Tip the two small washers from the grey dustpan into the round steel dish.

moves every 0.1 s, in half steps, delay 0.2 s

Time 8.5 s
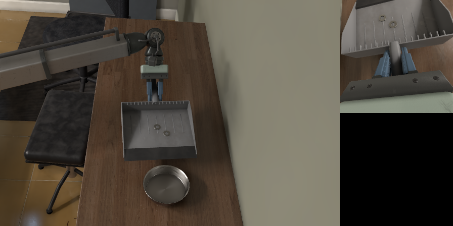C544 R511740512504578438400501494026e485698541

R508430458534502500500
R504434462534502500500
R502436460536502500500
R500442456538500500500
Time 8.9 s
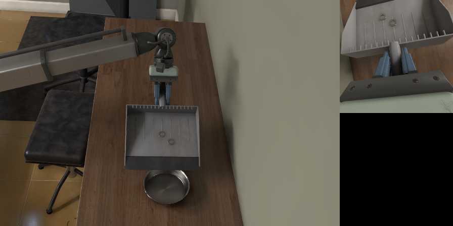C544 R514729504502590456400501497026e489680521

R500448452536500500500
R500450448536500500500
R502454444538500500500
R501456440536500502500
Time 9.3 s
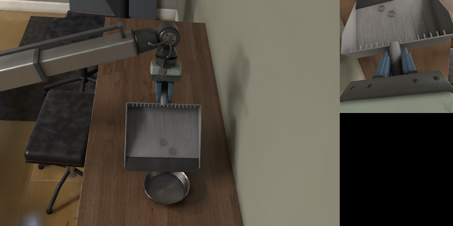C544 R514717494502599484400501498026e489666498

R501460436536500502500
R503464434536500500500
R503466430538500500500
R503468426538500500500
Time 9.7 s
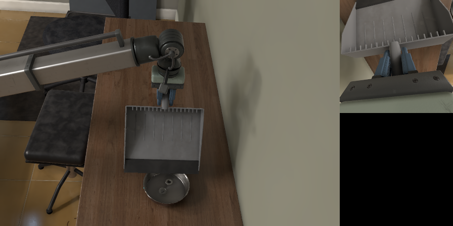C544 R514708482500599512400501498026e490658471

R501474424538500500500
R501478424538500500500
R503484424536500502500
R503486422536500502500
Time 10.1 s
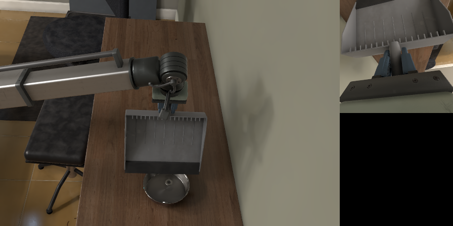C544 R514702464500590544400501499026e491658443

R503492426534500500500
R501498434532500500500
R500502450526500500500
R500502464518500500500
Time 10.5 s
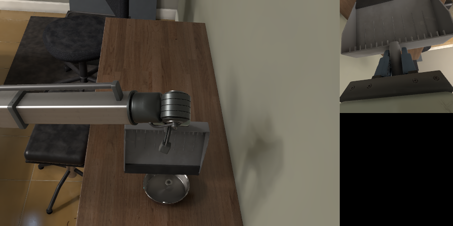C544 R515700451500577563400500499026e492664418

R500500482508500500500
R500500494504500500500
hold
hold
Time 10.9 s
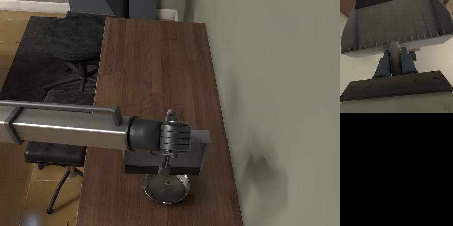C544 R515701444499570572400500499026e492667410

R496494514494498500500
R492488532488496500500
R484484552480494500500
R479484566474492500500
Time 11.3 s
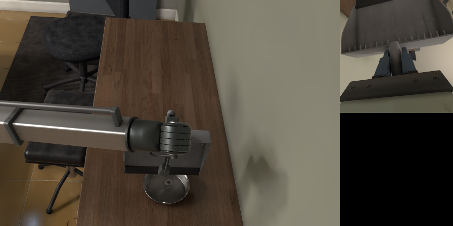C544 R514700446499572570400500498026e492665414

R477486578468492498500
R477492584464490496500
R473496590464490496500
R473506588466490496500
